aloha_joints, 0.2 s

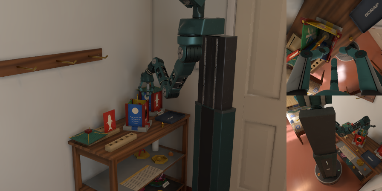R joints 100 34 97 30 -98 145, 55 -501 247, 3 -4 -100, -62 79 -5, 33, tips 0 -25 152, 22 13 153, -22 12 153. Torso joints 738. Base. Camera 1048 1234 782, -47 -84 -26, -87 49 -1
[1.740, 0.596, 1.685, 0.528, -1.702, 2.538, 0.23, 0.000, -0.025, 0.152, 0.022, 0.013, 0.153, -0.022, 0.012, 0.153, 0.738, 0.000, 0.000, 0.000]

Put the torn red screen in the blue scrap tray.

[1.742, 0.567, 1.665, 0.527, -1.661, 2.511, 0.13, 0.000, -0.018, 0.150, 0.012, 0.007, 0.149, -0.012, 0.006, 0.149, 0.738, 0.000, 0.000, 0.000]
